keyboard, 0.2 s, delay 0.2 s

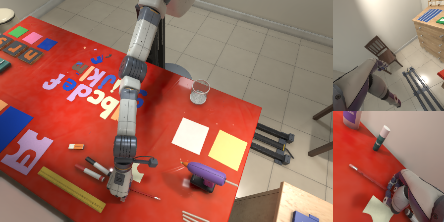R -145 769 93, 0 100 0, -28 0 -96, 0, tips 18 36 106, 19 53 108, 7 44 65, -10 42 57, -21 41 52. L 543 304 688, 0 100 0, -89 0 46, 96, tips 15 12 123, 21 -106 124, 4 -106 125, -13 -107 122, -28 -104 102. Base. Camera 767, 1 87 50, 100 -1 0

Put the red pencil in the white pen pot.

R> d5 r36 w5 q4 j3
